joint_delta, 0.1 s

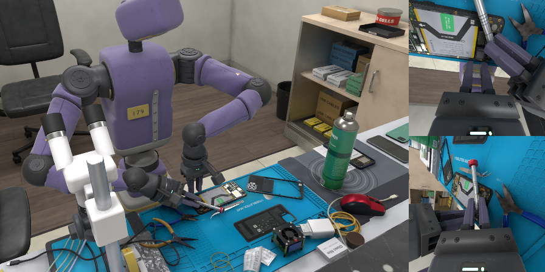R joints 56 43 -80 113 56 -25 -130, 351 30 24, 29 80 -52, 44 -60 -67, 7. L joints 94 31 -105 118 -102 77 91, 308 51 28, 0 0 -100, 4 -100 0, 14. Torso joints 256. Camera 967 -290 666, -74 41 -53, 49 87 1

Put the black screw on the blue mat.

R498499501499497497503493 L502498485497494487501500
